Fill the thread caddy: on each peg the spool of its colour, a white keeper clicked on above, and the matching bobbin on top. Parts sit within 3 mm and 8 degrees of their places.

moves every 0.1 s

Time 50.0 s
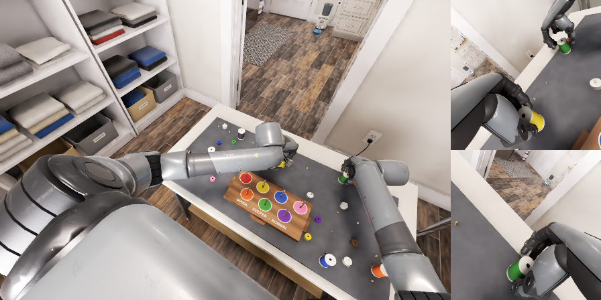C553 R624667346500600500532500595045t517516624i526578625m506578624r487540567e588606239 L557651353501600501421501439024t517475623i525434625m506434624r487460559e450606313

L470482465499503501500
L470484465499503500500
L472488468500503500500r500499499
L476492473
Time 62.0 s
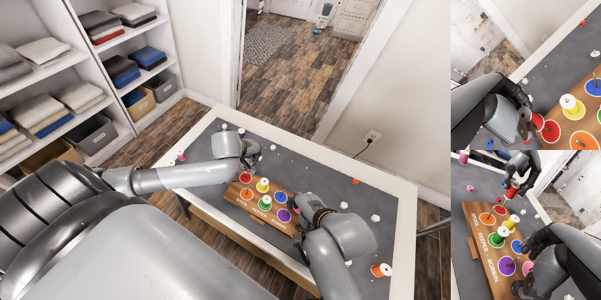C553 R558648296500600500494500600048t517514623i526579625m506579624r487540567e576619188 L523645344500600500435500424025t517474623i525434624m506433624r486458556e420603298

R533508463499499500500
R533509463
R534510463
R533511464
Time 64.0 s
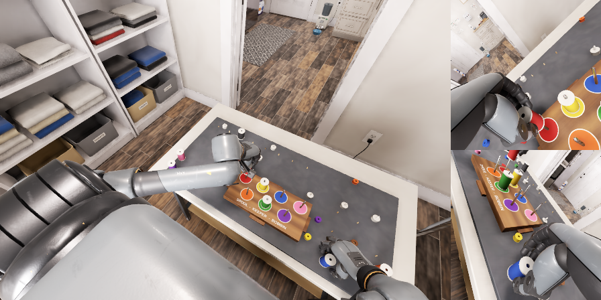C553 R582667271500600500492500600038t517520623i526574625m506575624r487540567e581602160 L523649344500600500435500424025t517474624i525434624m506433624r486458556e421604297

Rt500501500i500499500m500499500r500500499
Rt500498500
Rt500501500i500498500m500498500r500500501 L500502499
R501500500500499500500t500504500i500495500m500496500 L500511499
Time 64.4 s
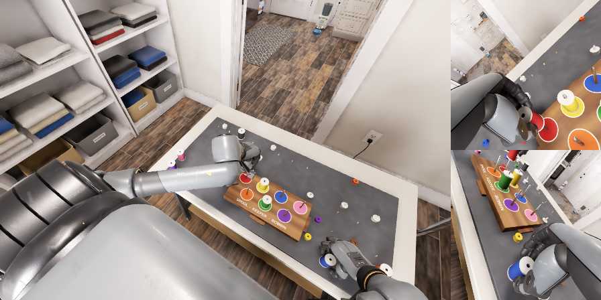C553 R582667271500600500492500600035t517522624i526572625m506573624r487540566e581602160 L523650344500600500435500424025t517474624i525434624m506433624r486458556e421604297

R501500500500498500500m500496500 L499521500
Rt500504500i500495500m500496500 L499526500
Rt500504500i500495500m500496500 L500524500e502503497
Rt500499500i500501500m500496500 L500518499
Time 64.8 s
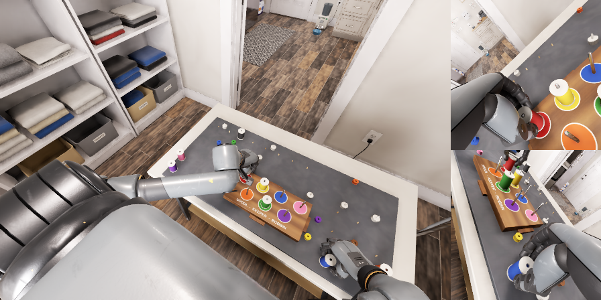C553 R582667271500600500491500600027t517525624i525568625m506568625r487541566e582602160 L523660344500600500435500424024t517474624i525434624m506433624r486458556e422606295

Rt500501500i500499500m500500499 L500510499
R500500499t501506498i500498499m500499499r500500499 L500504499
Rt501511498i500495499m500498499r500500497 L499501500
Rt501508498i500496499
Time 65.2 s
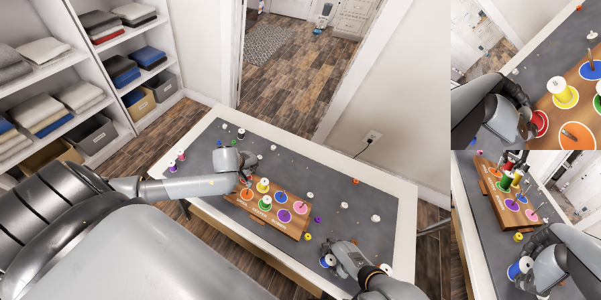C553 R582667271500600500491500600026t517526623i525568625m506569624r487541565e582602160 L523662344500600500435500424024t517474624i525434624m506433624r486458556e422607295

Rr500500497
R500498501t500506499m500496499r500500497 Lt500492499i500504500m500504499
R499490501i500495499 L500501500500499500500t500497500i500501500m500501500
R498480504t500507499r500500497 L500501500500498500500t500501500i500499500m500499500
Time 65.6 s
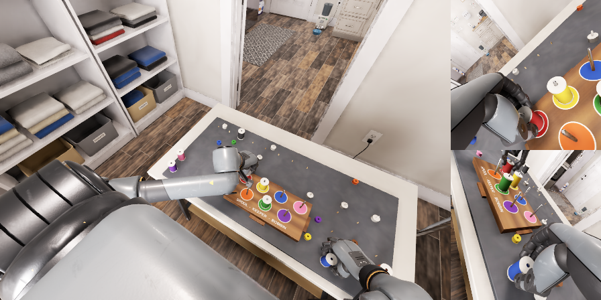C553 R582664271500600500491500600026t517526623i525568625m506568624r487541561e583601160 L523662344500600500436500423026t517475624i525433625m506432625r486458556e422607294

R493474513m500497499r500500497 Lt500501500m500499500
R488471524t501508498 L499500500t500502500i500498500m500498500
R483473534r500501497 Lt500503500i500498500m500498500
R480477539 L500498501t500506500i501494500m500495500r500501502
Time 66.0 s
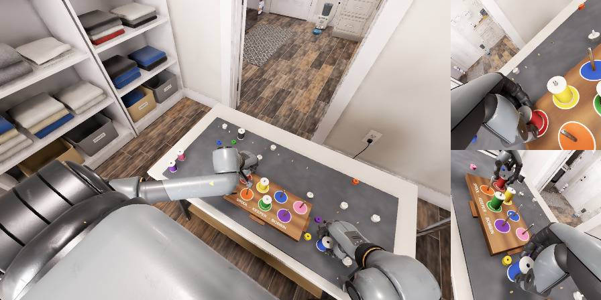C553 R577654280500600500491500600025t517526623i525567625m506568624r487541558e585606167 L523662344500600500436500423030t517477624i526431625m506430625r486458556e422607294

R479481542500501501500t501508498 L500489500t500509500i501490500m500491500r500501505
R479484542m500496499r500501499 L499479500500499500500r500500506
R478487542t501509498 L492472502500496500500r500501506
R478488543 L482470503500493500500r500501505
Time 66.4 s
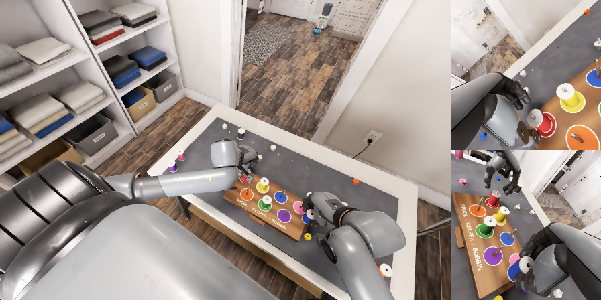C553 R566646301499600500491500600025t517526623i525567625m506568624r486542557e584615188 L520652344501600500439501420047t517485624i526421625m506421625r487459563e420605295

R477489544 L467478506500489500500r500501504
R477492542500501499500i500495499 L456489508500487500500
R479495538 L451495509500485500500
R483498532 L449498509500484501500r500500501
